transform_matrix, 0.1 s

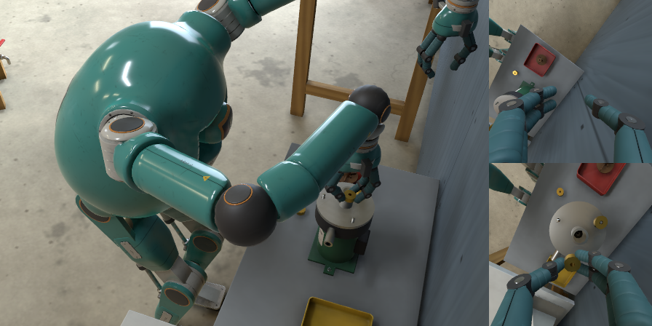R 483 -105 241, 0 0 -100, 82 57 0, 13, tips 0 -15 144, 12 14 146, -12 15 146. L 601 205 371, 2 2 -100, 84 54 2, 42, tips 0 30 145, 12 -29 147, -12 -29 147. Base. Camera 521 -858 1098, -22 65 -73, 94 34 1
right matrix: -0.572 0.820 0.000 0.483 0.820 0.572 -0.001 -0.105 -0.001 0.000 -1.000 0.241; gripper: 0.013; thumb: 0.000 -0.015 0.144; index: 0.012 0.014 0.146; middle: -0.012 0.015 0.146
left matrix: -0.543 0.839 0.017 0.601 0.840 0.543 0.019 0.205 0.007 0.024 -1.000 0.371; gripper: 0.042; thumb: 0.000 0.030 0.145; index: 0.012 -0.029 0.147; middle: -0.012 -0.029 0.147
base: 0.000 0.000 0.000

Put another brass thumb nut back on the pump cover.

right matrix: -0.500 0.866 0.011 0.500 0.866 0.501 -0.006 -0.111 -0.011 0.006 -1.000 0.221; gripper: 0.000; thumb: 0.000 0.001 0.136; index: 0.012 0.003 0.140; middle: -0.012 0.000 0.140
left matrix: -0.543 0.839 0.016 0.601 0.840 0.543 0.018 0.205 0.006 0.024 -1.000 0.371; index: 0.012 -0.029 0.146; middle: -0.012 -0.030 0.146
